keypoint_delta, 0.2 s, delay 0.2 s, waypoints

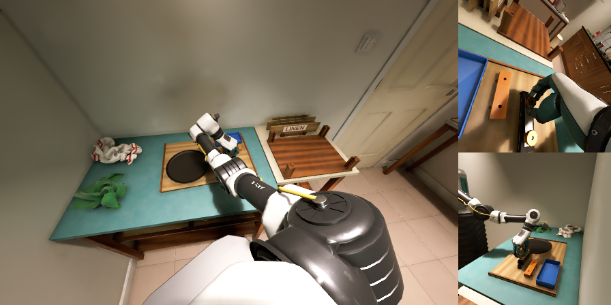R 9 618 562, -1 100 0, 98 1 -20, 18, tips 15 30 123, 23 64 125, 6 62 124, -10 40 60, -21 40 54. Base. Head -38 47. Camera 1493, 1 74 67, 100 -1 0

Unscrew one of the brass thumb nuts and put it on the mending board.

R501500501515500489485500510t502515496i499495499m500497499r499502496l500501498 B500500500 E501500
